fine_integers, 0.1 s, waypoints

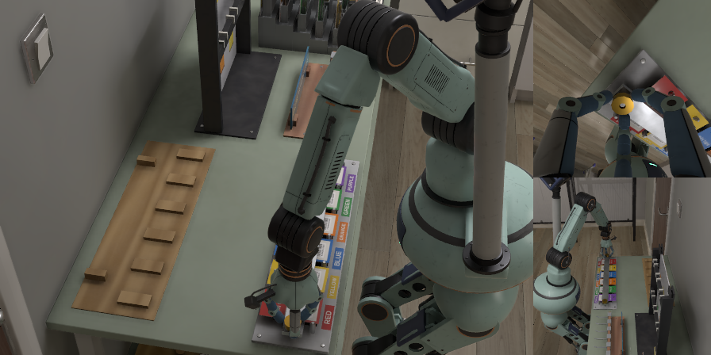R 239 369 854, 0 0 -100, 20 -98 0, 34, tips 0 -25 147, 23 11 147, -20 16 146. Base. Camera 104 1310 2121, 14 -72 -68, -98 -19 0
23857,36866,85413,-31201,-3227,-6,3428,0,-2466,14672,2295,1053,14652,-1999,1584,14601,0,0,0

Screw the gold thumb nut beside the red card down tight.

23859,36870,85323,-31197,-3423,8,4184,0,-2866,14672,2495,1453,14652,-2399,1484,14701,-21,-3,1
